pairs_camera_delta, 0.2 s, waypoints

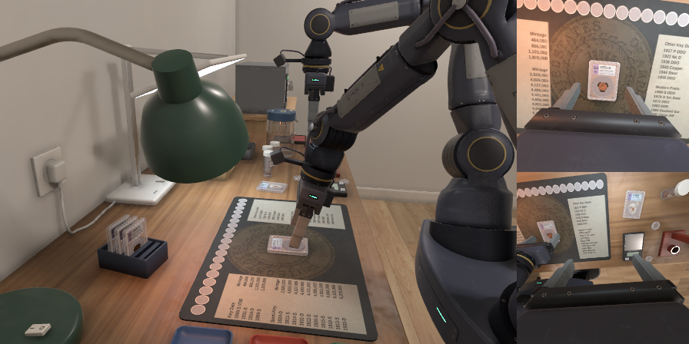R 133 -124 909, -2 94 33, 12 -33 94, 110. L 79 123 772, -28 89 35, 12 -33 94, 84. Camera 415, 3 -94 -33

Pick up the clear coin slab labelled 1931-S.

R: position x=+0 y=+0 z=+0 rotation rx=+0.1 ry=+0.0 rz=+0.0 | L: position x=+0 y=+18 z=+7
